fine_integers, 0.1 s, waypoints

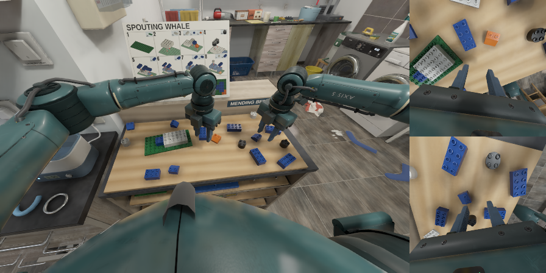R 431 -288 81, 1 1 -100, -92 -40 -1, 41. L 446 -49 89, -1 0 -100, -67 -74 0, 41. Base. Head -7 48. Camera 107 -10 463, 66 -9 -74, -13 -99 0
43096,-28829,8124,-26229,17132,-47,4121,44576,-4859,8930,29298,-11279,-77,4121,0,0,0,-1308,8390

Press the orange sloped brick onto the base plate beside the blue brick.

42097,-36342,7258,-26446,16892,-65,4121,47676,-9732,7158,29327,-11298,-17,4121,15,19,-1,-1173,8298
